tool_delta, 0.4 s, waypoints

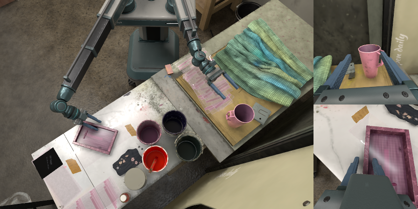R -347 1130 318, 60 78 -18, -29 0 -96, 36. L 356 956 439, 61 5 -79, -79 -1 -61, 80. Camera 1153, -1 93 36, 100 1 0

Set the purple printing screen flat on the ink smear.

R499500504500497500464 L500500500500500501500
